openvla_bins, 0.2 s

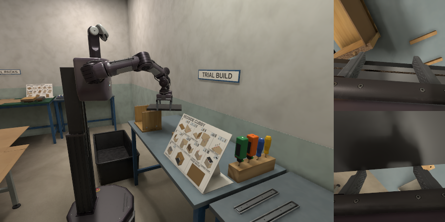R -24 -14 1341, -1 98 19, 100 2 -7, 90. L -10 -63 1534, 1 96 28, 100 1 -7, 90. Base. Camera 556, 0 -97 -24

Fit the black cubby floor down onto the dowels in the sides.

126 127 126 128 128 128 209 126 127 126 128 128 128 208 128 128 128
